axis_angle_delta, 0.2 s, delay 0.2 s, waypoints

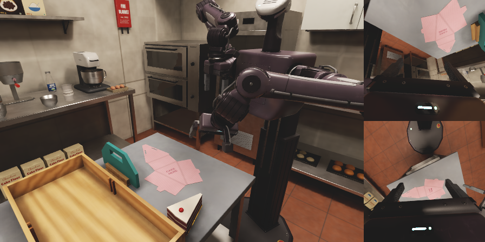R 306 -35 310, 0 0 -100, 0 100 0, 110. L 442 129 208, -13 -66 -74, 91 -37 17, 110. Base. Camera 800 640 540, -41 -82 -41, -89 45 -1

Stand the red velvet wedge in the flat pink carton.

right position: -0.1 0.1 0.0; rotation: 0.85 -0.50 0.14 0.1
left position: 1.0 0.8 -2.1; rotation: 0.50 -0.48 -0.72 27.9
base: 0.0 0.0 0.0
